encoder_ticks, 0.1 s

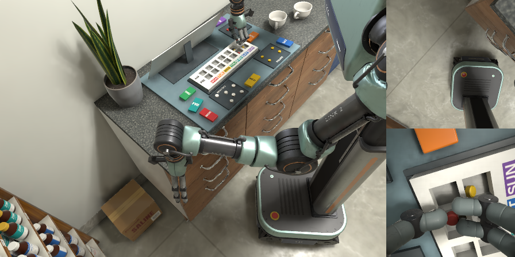R joints -14 51 93 53 -79 -125, 349 -491 57, -3 4 -100, -60 80 5, 5, tips 0 -12 129, 12 9 130, -12 12 131. L joints 21 1 87 1 -108 90, 522 242 125, 0 0 -100, 0 -100 0, 126, tips 0 75 145, 12 -74 147, -12 -74 147. Torso joints 932. Base. Camera 358 592 918, 16 -55 -82, -99 -9 -13
1888,2627,3101,2648,1148,625,5,0,-12,129,12,9,130,-12,12,131,2282,2056,3039,2055,822,3071,126,0,75,145,12,-74,147,-12,-74,147,932,0,0,2048

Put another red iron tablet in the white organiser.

1935,2510,3159,2529,1052,612,2,0,-10,128,12,9,130,-12,9,129,2282,2056,3039,2055,823,3071,126,0,75,145,12,-74,147,-12,-74,147,932,0,0,2048
